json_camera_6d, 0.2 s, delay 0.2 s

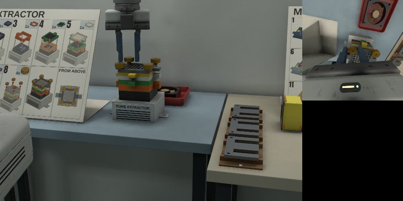R -58 -114 1033, 1 96 30, 100 -2 1, 32. Base. Camera 1141, -1 -96 -30
{"arm": {"position": [-0.058, -0.114, 1.033], "rotation": [-0.016, -0.296, 0.955, 1.000, -0.019, 0.011], "gripper": 0.032}, "base": [0.000, 0.000, 0.000]}

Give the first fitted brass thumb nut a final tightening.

{"arm": {"position": [-0.058, -0.114, 1.033], "rotation": [-0.016, -0.296, 0.955, 1.000, -0.019, 0.011], "gripper": 0.000}, "base": [0.000, 0.000, 0.000]}
